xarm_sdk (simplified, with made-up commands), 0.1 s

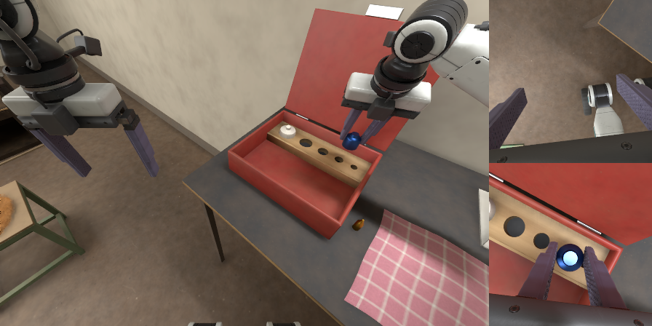R 530 -279 123, 29 -13 -95, -37 -93 1, 37. L 400 251 149, 0 0 -100, 0 -100 0, 128. Head 0 48. Camera 149 0 443, 67 0 -74, 0 -100 0
right.set_servo_cartesian([529.6, -278.6, 123.3, 179.6, -18.7, -21.9])
right.set_gripper_position(246)
left.set_servo_cartesian([399.7, 250.6, 148.7, -179.9, 0.0, 0.0])
left.set_gripper_position(850)
head.move(-0.1, 47.9)

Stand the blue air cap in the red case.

right.set_servo_cartesian([560.6, -236.8, 107.3, 179.9, -18.9, -21.8])
right.set_gripper_position(232)
left.set_servo_cartesian([399.7, 250.5, 148.5, -180.0, 0.0, 0.1])
